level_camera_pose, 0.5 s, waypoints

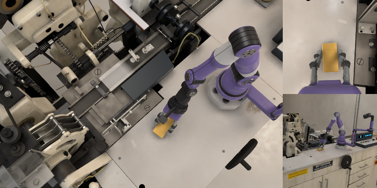R 79 970 197, -35 83 -44, -78 0 63, 43. Camera 997, 0 95 32, 100 0 0
R520742299465583456422500563043

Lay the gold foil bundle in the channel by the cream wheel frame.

R520734299465583457422500563038
